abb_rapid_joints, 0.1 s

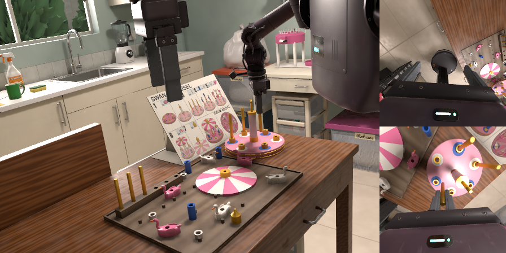R joints 71 123 -102 95 -61 8 67, 133 -646 173, 0 0 -100, -7 -100 0, 11. L joints 149 30 -126 106 -77 46 167, 444 159 478, 0 0 -100, 21 -98 0, 110. Torso joints 808. Base. Camera 424 702 586, -1 -95 -31, -99 6 -13
T_ROB_R: MoveAbsJ [71.3,122.6,-102.3,94.6,-61.2,7.8,67.0], vmax, fine, tool0;
T_ROB_R: g_MoveTo 10.7;
T_ROB_L: MoveAbsJ [148.8,30.2,-126.3,105.9,-76.5,46.2,166.8], vmax, fine, tool0;
T_ROB_L: g_MoveTo 110.0;
Set_torso [808.2];
Set_base [0.0,0.0,0.0];

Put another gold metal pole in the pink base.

T_ROB_R: MoveAbsJ [69.5,121.5,-104.7,85.3,-58.6,13.1,59.6], vmax, fine, tool0;
T_ROB_R: g_MoveTo 0.0;
T_ROB_L: MoveAbsJ [148.7,30.1,-126.3,105.8,-76.5,46.2,166.8], vmax, fine, tool0;
Set_base [0.1,0.0,0.0];
